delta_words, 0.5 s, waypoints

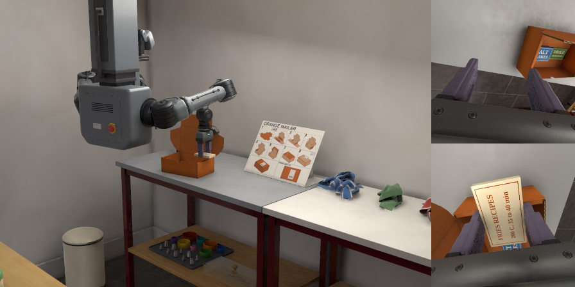R -60 669 2721, 0 100 0, -56 -1 -83, 57. L -366 581 2969, 28 94 -19, 79 -34 -52, 72. Base. Camera 790, 0 22 98, 100 0 0

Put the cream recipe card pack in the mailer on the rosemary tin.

R left 57 down 69 away 41 tipaway 0 close 10 L right 0 tipaway 0 B500500500
